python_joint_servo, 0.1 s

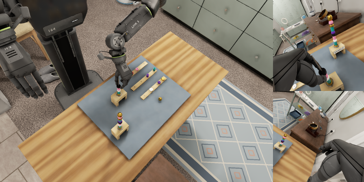R joints -22 134 49 104 107 -69 47, 499 -218 447, 0 0 -100, 100 0 0, 81, tips 13 -10 103, 18 89 104, 3 90 105, -11 90 102, -24 88 86. L joints 100 39 -111 122 47 -63 113, 502 58 158, 4 -31 -95, -99 -15 0, 8, tips 13 -24 105, 13 -51 105, 5 -37 56, -8 -35 50, -18 -34 46. Torso joints 752. Base. Camera 873 -192 892, -36 35 -87, 61 79 7
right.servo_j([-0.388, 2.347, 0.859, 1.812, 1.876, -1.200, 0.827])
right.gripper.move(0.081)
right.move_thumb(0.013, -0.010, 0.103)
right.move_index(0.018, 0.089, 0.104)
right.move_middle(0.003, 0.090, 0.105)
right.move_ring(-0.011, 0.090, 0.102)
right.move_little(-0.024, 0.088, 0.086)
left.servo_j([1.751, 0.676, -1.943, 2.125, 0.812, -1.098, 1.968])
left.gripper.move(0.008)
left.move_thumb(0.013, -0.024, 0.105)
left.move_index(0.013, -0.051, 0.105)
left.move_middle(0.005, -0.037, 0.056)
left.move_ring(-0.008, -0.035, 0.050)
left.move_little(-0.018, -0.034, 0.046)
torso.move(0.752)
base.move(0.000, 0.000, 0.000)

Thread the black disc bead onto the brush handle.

left.servo_j([1.745, 0.677, -1.945, 2.124, 0.803, -1.096, 1.971])
left.gripper.move(0.009)
left.move_thumb(0.013, -0.023, 0.105)
left.move_index(0.013, -0.052, 0.105)
left.move_ring(-0.008, -0.035, 0.049)
left.move_little(-0.017, -0.034, 0.046)
